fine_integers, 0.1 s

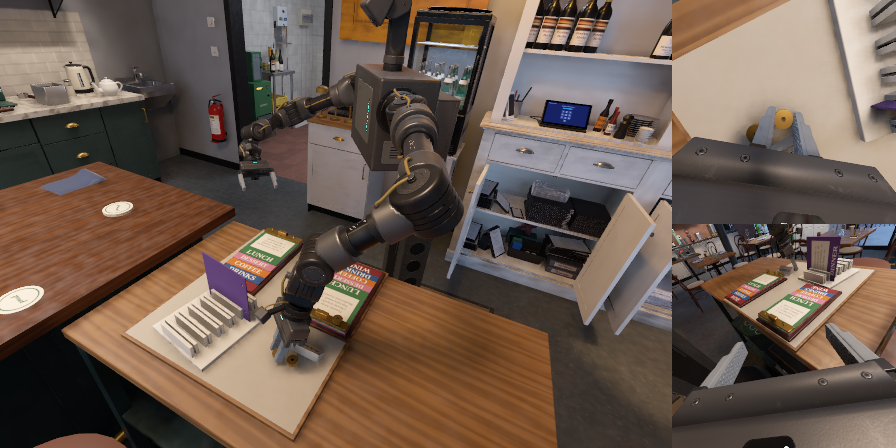R 506 -52 1004, -23 91 -35, 96 26 4, 110. L 434 599 882, 33 9 -94, 27 -96 0, 24. Base. Camera 405 1101 1546, -15 -84 -52, -99 14 6
50570,-5206,100381,-12155,-16425,-8927,11000,43426,59944,88173,-30183,-4227,-5302,2392,0,0,0

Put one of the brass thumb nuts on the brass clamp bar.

50554,-5207,100390,-12157,-16428,-8924,11000,43438,59978,88602,-30159,-4230,-5326,36,-15,-1,-1
